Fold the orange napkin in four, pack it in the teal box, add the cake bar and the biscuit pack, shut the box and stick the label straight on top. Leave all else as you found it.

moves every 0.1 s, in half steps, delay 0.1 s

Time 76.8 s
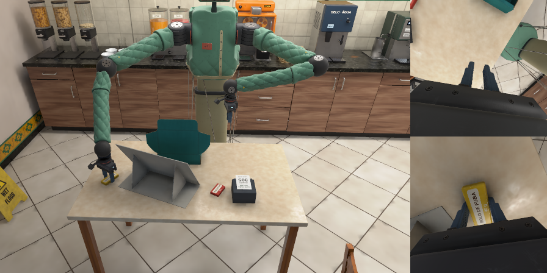C532 R362783577500600500416500554044e353649678 L535721642500600500485500599022e657638659

R501482503
R501462503
R502436505
R498418519e480464511
R492412542500496500500e465456528
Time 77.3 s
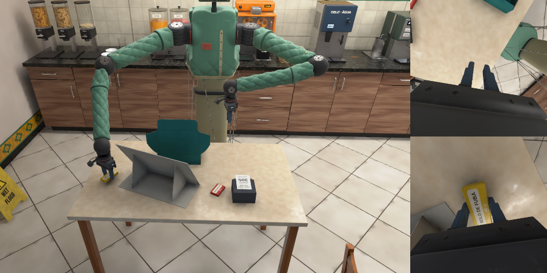C532 R361776577500600500416500554044e350645680 L535721642500600500485500599022e657638659

R492416567500492500500e455456548
R501424586500492500500e451460561
R518438591500490500500e456464564
R535450583500488500500
R553458578502488501500
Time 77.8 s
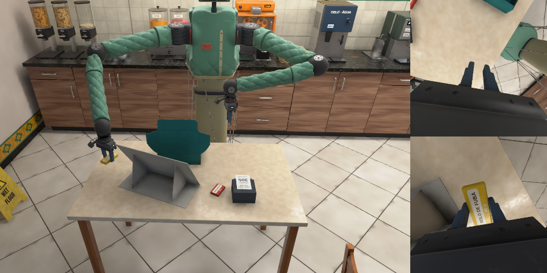C532 R362757594499600499412500548044e335631698 L535721643500600500485500599022e657638660

R568460578503486499500
R579460583503484499500
R585460588500484500500e485484528
R589458590500486500500
R591460586503486499500
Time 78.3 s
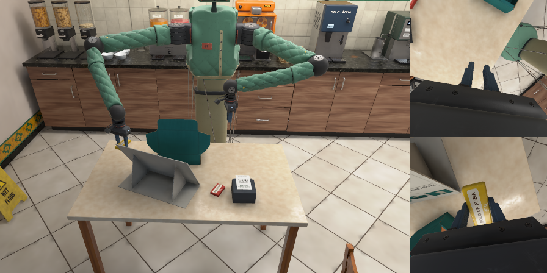C532 R380746616499600499407500536044e328626712 L535721642500600500485500599022e657638660

R593464581503484499500
R594476570500484500500e507496485
R601488558500484500500
R604500542503486499500
R610512529503486499500
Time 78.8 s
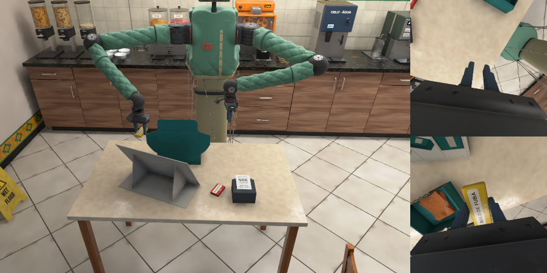C532 R404739635499600499403499523044e327624715 L535720642500600500485500599022e657637659

R611522517500486500500e545516408
R614534505500486500500e559520393
R618542496500486500500e572528383
R611548491500486500500e576534389
R596554490498486499500e575542404
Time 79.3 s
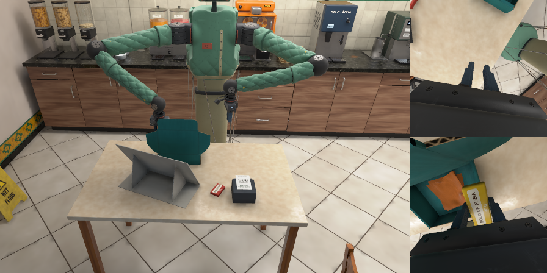C532 R437749637499600500400499509044e343631687 L535721642500600500485500599022e657638659

R571560492498490499500e563542427
R545570496e553544445
R522574495
R507578494
R501574498
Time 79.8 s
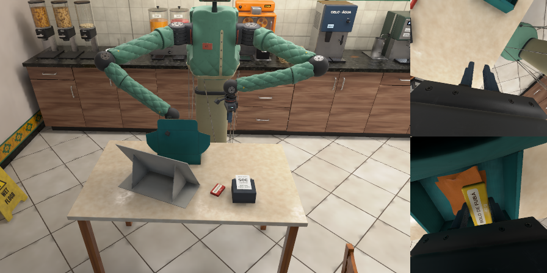C532 R450765635499600500400499503044e353640675 L535721642500600500486500599022e657638659

R500562500e528538482
R500546500
R502532501
R501518503
hold
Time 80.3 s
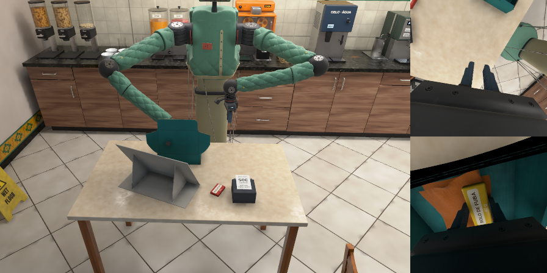C532 R450781634499600500400499503044e358649673 L535721642500600500485500599022e657638659

hold
hold
hold
R499498502500500500521 L501498503500500500540
L501498503500500500540
L501498503500500500540
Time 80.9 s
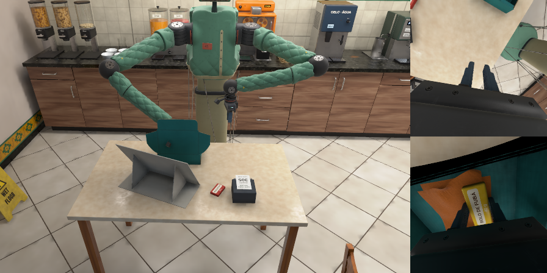C532 R450782634499600500400499503044e358649673 L535721642500600500485500599022e657638659

L501496503500500500540
L501496503500500500524
hold
R503494503 L503500499
R503482503 L499506487500498500500
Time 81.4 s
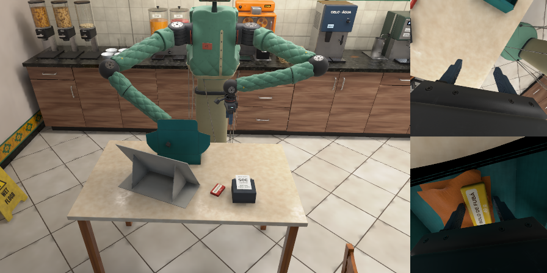C532 R450782634499600500400499503065e358649673 L535721642500600500485500599072e657637659

R502464501 L496516470500494500500
R501438503e491470500 L491528441500490500500
R506420507500498500500e489458500 L487538420499488502500
R512412512500492500500e489454500 L485544410497488501500
R514414522500484500500e490460502 L486544413498492499500
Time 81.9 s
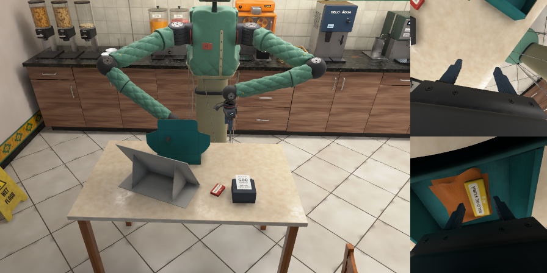C532 R450770635500600500400500503065e355643674 L533727630500600501479499598072e653641657

R509416528500478500500e486458507 L486542417500496500500
R499418532502472501500e482454512 L486540417
R468428527502462501500 L486540417
R440440521500452500500 L486540417
R419450514500450500500e444474571 L485542421e442526474
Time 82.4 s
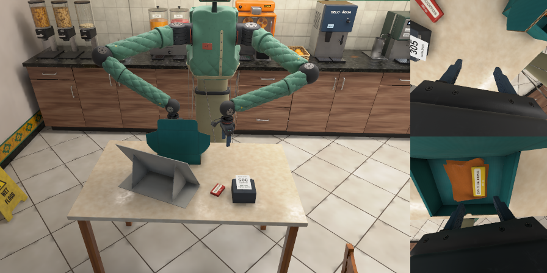C532 R449749641500600500402500479065e348630680 L529739607500600501475499597072e642646650

R407454511502450501500e440488585 L484540423497496501500e440522473
R406458510502452501500e447486584 L484536427497482501500e441526476
R408460509500452500500e454478578 L487534431498466499500e439534479
R409458508499452502500 L489534432498458499500
R413460509499454502500 L487534435497458501500
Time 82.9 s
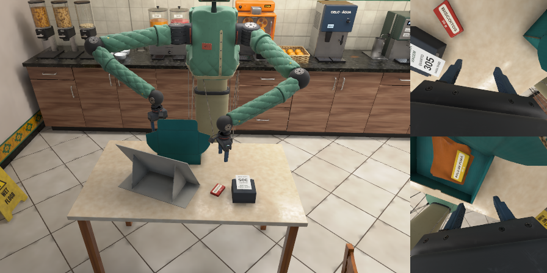C532 R425737644500600500422500438065e331624705 L524750586500600501463500593072e629652645

R413460509499454502500 L487536435497458501500
R414460510502456501500e473504580 L485536434500458500500
R415460508502456501500 L485534436500458500500
R414462510500456500500 L485532436497460501500
R426466509499462502500 L487530446497464501500
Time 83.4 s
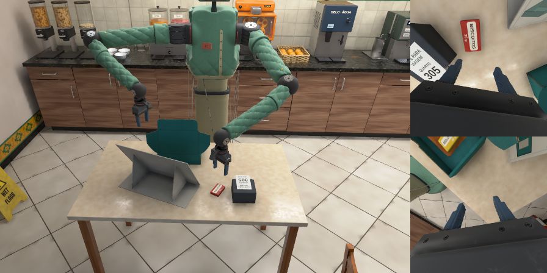C532 R401727646500600500454500411065e321622731 L520760568500600501430499572072e614661642

R440470506499468502500 L490524454498470499500e430522491
R460478506499476502500 L494516469498480499500
R474484504500486500500 L497508481498488499500
R490490502500494500500 L501502492499494502500
L501498498499498502500
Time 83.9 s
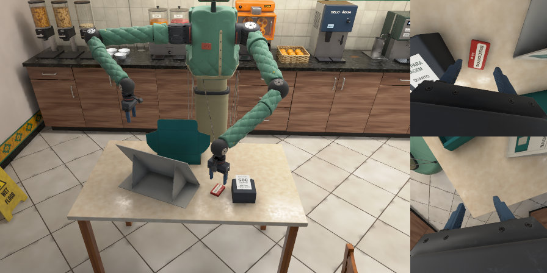C532 R386721647500600500479500402065e318622746 L517767557500600500415500553072e603665640

hold
hold
hold
hold
L500496504
hold
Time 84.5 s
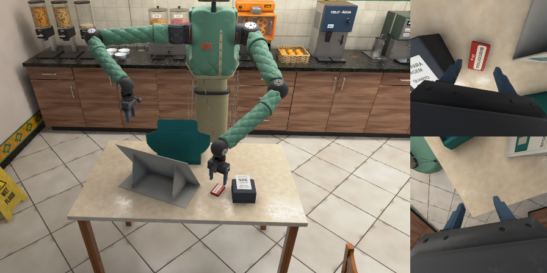C532 R386721647500600500480500402065e318622746 L517767556500600500415500552072e602665640

hold
hold
L504518502500500500495
L504542502
L503560503
L502558501e449538506
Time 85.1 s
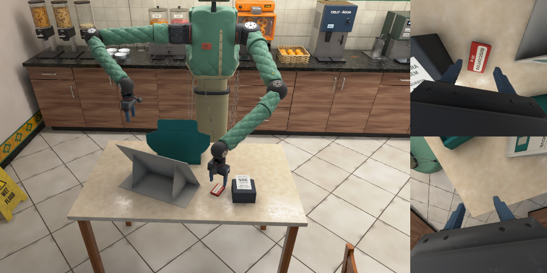C532 R386721647500600500480500402065e318622746 L517771556500600500415500552067e600668641

L503548503e453530503
L501530503
L503514503
L503502503
hold
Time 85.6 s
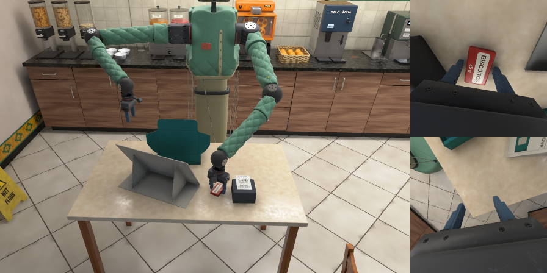C532 R386721647500600500480500402065e318622746 L517783556500600500415500552067e596674642

hold
L501496503500500500496
hold
hold
L502496501500500500496
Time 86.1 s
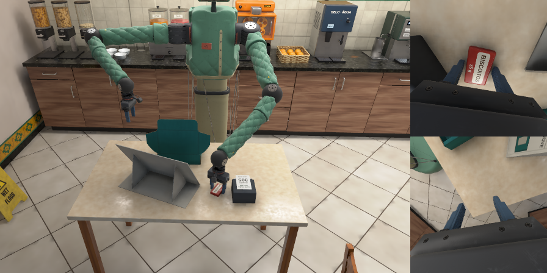C532 R386721647500600500480500402065e318622746 L517783556500600500415500552063e595674642

hold
L503496503500500500496
hold
L501498503500500500496
hold
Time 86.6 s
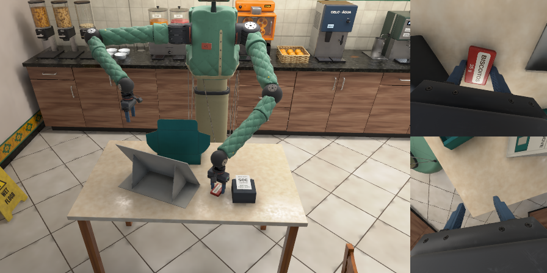C532 R386721647500600500480500402065e318622746 L517783556500600500415500552052e595674642

L501498503500500500496
hold
L503496503499500502496
hold
L504488502
L501476503
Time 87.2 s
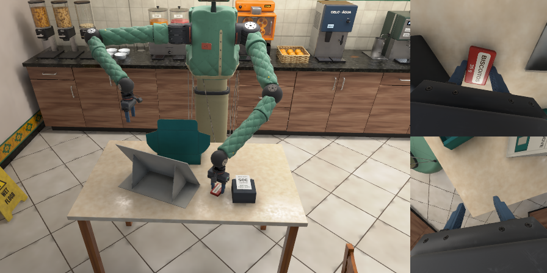C532 R386721647500600500479500402065e318622746 L517783556499600500415499552051e596674642

L503448503
L504428511
L508418532500498500500e533462490
L516420562501496498500e555458498
L522428589500494500500e573466508
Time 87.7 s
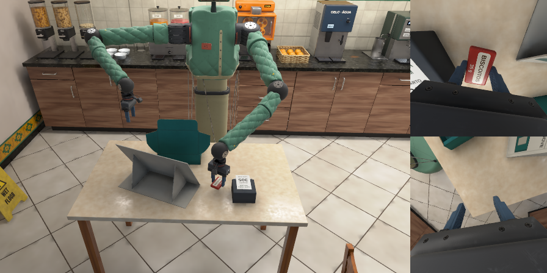C532 R386721647500600500480500402065e318622746 L518770559500600500414500552051e604667641

L526436608502492501500e580474518
L527438615502492501500e578476522
L527438615502494501500e571476523
L526440614503494499500e566480525
L523442611503492499500e556480523
